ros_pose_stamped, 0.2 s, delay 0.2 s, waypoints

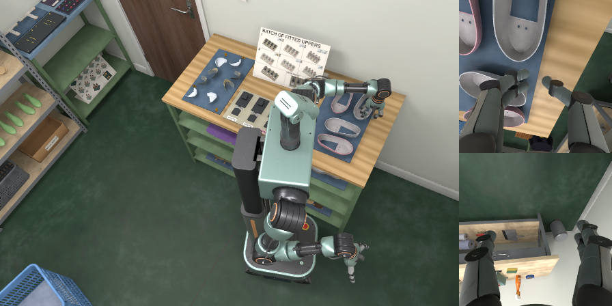R 361 -253 166, 37 0 -93, 26 96 10, 126, tips 0 -75 146, 12 74 147, -12 74 147. L 407 529 97, -7 1 -100, 98 -19 -7, 20, tips 0 19 145, 12 -18 147, -12 -18 146. Base. Camera 116 -642 1726, -21 46 -86, 97 19 -14
right_pose: {position: {x: 0.3612, y: -0.2529, z: 0.1660}, orientation: {x: 0.138, y: 0.973, z: 0.025, w: 0.186}}
right_gripper: {position: 0.1261}
right_thumb: {thumb_x: 0.0000, thumb_y: -0.0749, thumb_z: 0.1456}
right_index: {index_x: 0.0115, index_y: 0.0736, index_z: 0.1467}
right_middle: {middle_x: -0.0115, middle_y: 0.0736, middle_z: 0.1467}
left_pose: {position: {x: 0.4071, y: 0.5289, z: 0.0968}, orientation: {x: -0.772, y: -0.635, z: 0.025, w: 0.028}}
left_gripper: {position: 0.0199}
left_thumb: {thumb_x: 0.0000, thumb_y: 0.0192, thumb_z: 0.1454}
left_index: {index_x: 0.0115, index_y: -0.0179, index_z: 0.1469}
left_middle: {middle_x: -0.0115, middle_y: -0.0178, middle_z: 0.1463}
base: {forward: 0.0000, left: 0.0000, turn_left: 0.000}

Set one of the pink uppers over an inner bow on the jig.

right_pose: {position: {x: 0.3620, y: -0.2533, z: 0.1656}, orientation: {x: 0.138, y: 0.973, z: 0.025, w: 0.185}}
left_pose: {position: {x: 0.3581, y: 0.6370, z: 0.0967}, orientation: {x: -0.769, y: -0.636, z: 0.040, w: 0.043}}
left_gripper: {position: 0.0193}
left_thumb: {thumb_x: 0.0000, thumb_y: 0.0193, thumb_z: 0.1454}
left_index: {index_x: 0.0115, index_y: -0.0180, index_z: 0.1469}
left_middle: {middle_x: -0.0115, middle_y: -0.0179, middle_z: 0.1462}
base: {forward: -0.0002, left: 0.0000, turn_left: 0.000}
